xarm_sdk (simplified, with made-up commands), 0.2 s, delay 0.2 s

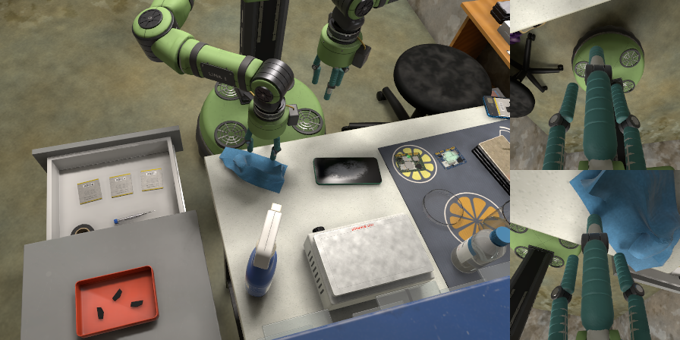R 521 -179 287, -5 2 -100, 81 -58 -5, 52. L 446 -15 379, 1 0 -100, 21 -98 0, 47. Camera 1010 -369 1051, -48 17 -86, 25 97 5
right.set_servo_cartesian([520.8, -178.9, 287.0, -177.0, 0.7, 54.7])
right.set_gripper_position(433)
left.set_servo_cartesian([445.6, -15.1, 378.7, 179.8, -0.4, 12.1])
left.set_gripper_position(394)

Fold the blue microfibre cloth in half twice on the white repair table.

right.set_servo_cartesian([528.9, -181.6, 271.2, -176.8, 0.3, 50.2])
right.set_gripper_position(410)
left.set_servo_cartesian([445.2, -14.6, 378.7, 180.0, -0.3, 12.0])
